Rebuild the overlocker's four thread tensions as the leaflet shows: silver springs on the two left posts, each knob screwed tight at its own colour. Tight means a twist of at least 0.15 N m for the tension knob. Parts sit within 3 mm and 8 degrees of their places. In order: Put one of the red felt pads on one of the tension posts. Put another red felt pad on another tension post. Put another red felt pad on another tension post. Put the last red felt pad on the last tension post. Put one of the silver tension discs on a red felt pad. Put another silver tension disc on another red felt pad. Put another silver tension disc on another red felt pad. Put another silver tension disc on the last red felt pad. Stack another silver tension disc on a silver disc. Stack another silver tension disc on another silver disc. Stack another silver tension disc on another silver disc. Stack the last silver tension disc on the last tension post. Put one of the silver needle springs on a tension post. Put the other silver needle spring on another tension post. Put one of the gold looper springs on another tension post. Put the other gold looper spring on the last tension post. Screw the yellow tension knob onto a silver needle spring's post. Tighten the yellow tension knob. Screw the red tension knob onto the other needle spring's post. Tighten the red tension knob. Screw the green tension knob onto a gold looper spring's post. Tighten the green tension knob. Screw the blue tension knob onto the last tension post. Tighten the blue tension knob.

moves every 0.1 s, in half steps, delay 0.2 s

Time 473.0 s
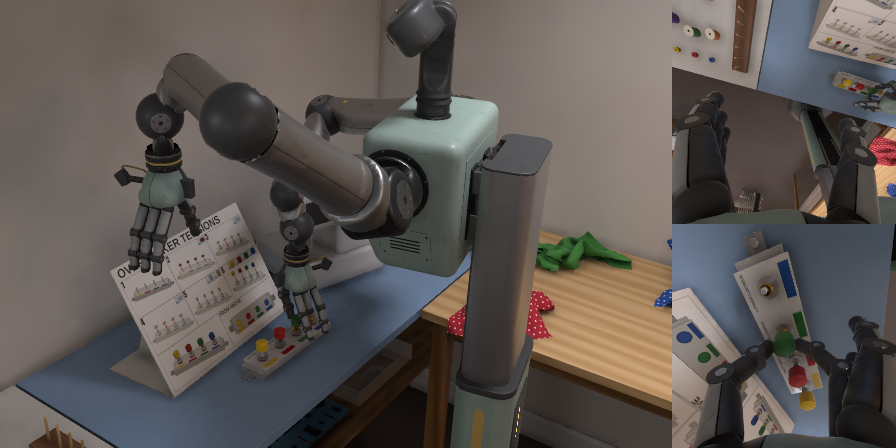C525 R482743637500600500557500418020t500480644i523578645m500518646r477584643e498640702 L431652553500600501540499592126t500576645i523426647m500426647r477426647e471576491

R503498501498610501500e497490499
R504498500500610500500
R504498500499612498500e498500496
R503498501497612499500e499496498
R503498501500610500500
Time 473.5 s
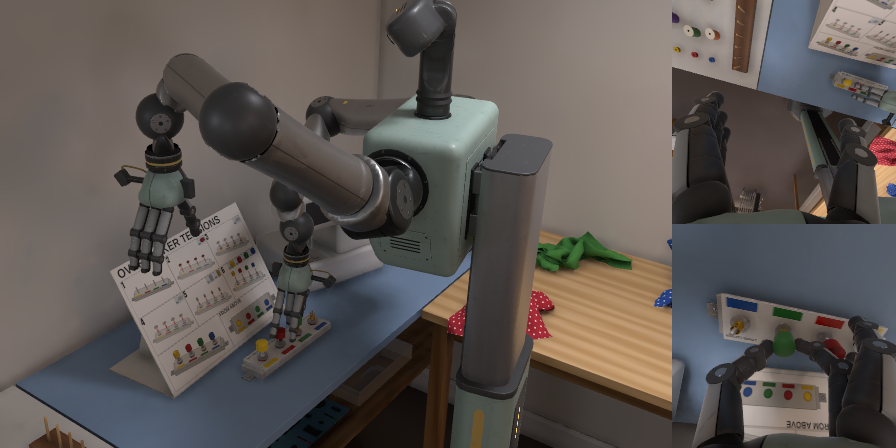C525 R482743637500600500456500410020t500480644i523578645m500518646r477584643e498641702 L431652553500600501540499592126t500576645i523426647m500426647r477426647e471576490

R504496500500610500500e498494501
R503498501500612500500e496492495
R503498501500604500500
R503496501498562501500
R503498501500522500500
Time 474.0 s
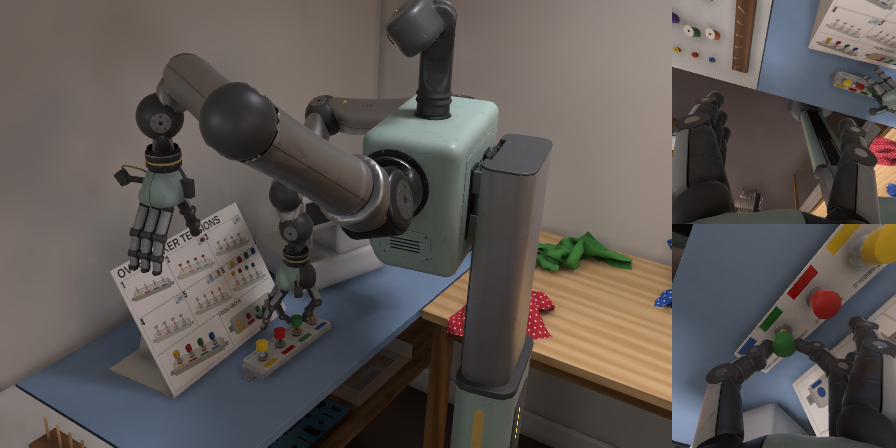C525 R482743638501600501400501492020t500480644i523578645m500518646r477584643e498640701 L431652553500600501540499592126t500576645i523426647m500426647r477426647e471576490

R502498499500504500500
hold
Rt500509497m500486495r500504497
R502498499500498500500t500503499m500495499r500501499
R502498499500494500500t500499500m500501500r500501500
R503498501500486500500
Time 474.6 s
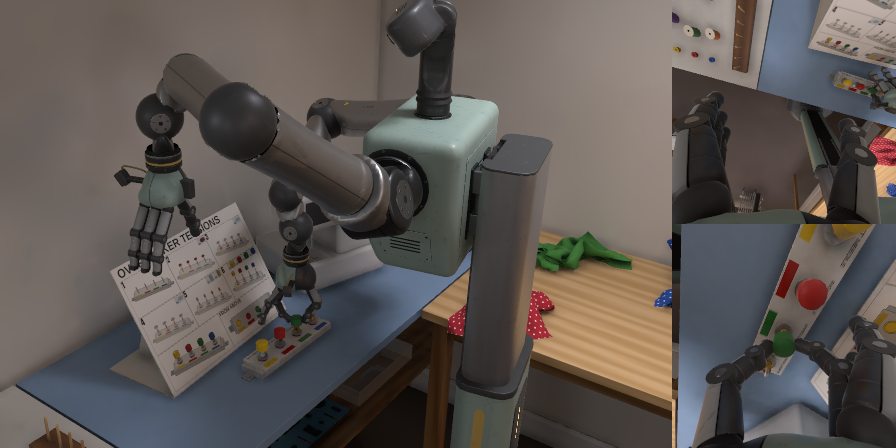C525 R482743638501600500401501511020t500480644i523578645m500518646r477583643e499642702 L431652553500600501540499592126t500576645i523426647m500426647r477426647e471576490

R503498501501470502500t500499500m500501500e495486498
R503498501501436502500
R503498501500402500500t500497500i500505498m500503500r500504498
R503498501500386500500t500497500e492478493
R503498501500384500500i500504498
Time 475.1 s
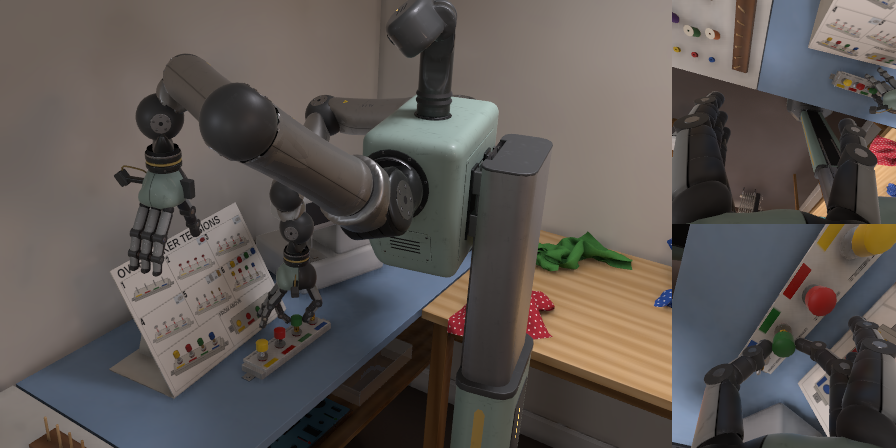C525 R482743637500600501401500483025t500478645i523578645m500520647r477584643e498640701 L431652553500600501540499592126t500576645i523426647m500426647r477426647e471576490

R503498501500384500500i500508496r500506496e490474487
R503500501500384500500i500513492m500501500r500510493
R503498501500382500500i500513491r500508495
R503498501501384502500i500512491m500501500r500510492e490470487
R503498501501384502500i500509493r500508493
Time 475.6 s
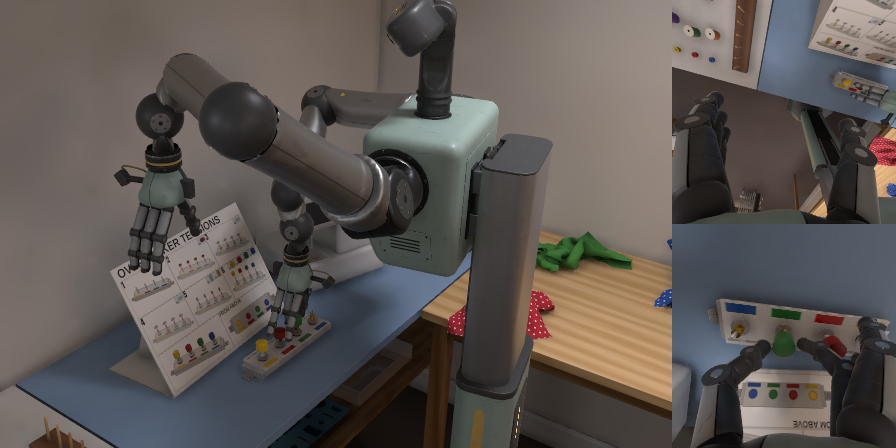C525 R482743637500600500480500402031t500475645i523591638m500523647r477592638e495632699 L431652553500600501540499592126t500576645i523426647m500426647r477426647e471576490

R503498501500384500500r500507494
R503498501500384500500i500503497r500505496e492472486
R503498501501384502500i500502498
R503498501501384502500
R503498501502382499500e488472479
